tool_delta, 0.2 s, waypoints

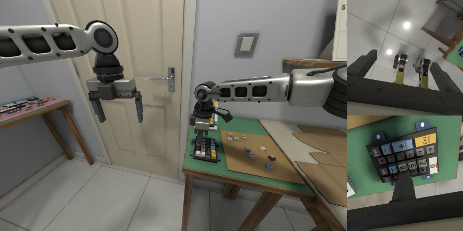R 107 324 374, 0 100 1, -24 0 -97, 0. L -165 183 316, 0 100 0, 100 0 0, 110. Base. Camera 354, 0 48 88, 100 0 0

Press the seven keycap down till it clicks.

R509500484499500486526 L501500499 B500500500
